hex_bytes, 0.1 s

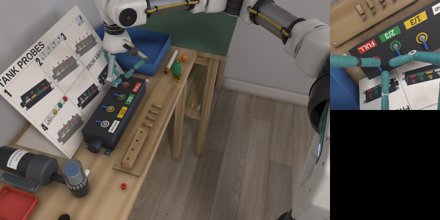R -136 649 722, 0 100 0, -97 0 -24, 19, tips 0 -16 168, 14 8 167, -14 8 168. Base. Camera 741, 1 73 68, 100 -1 0

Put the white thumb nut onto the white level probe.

7F67F67FB800800800E45800800800800800800800800800800800800
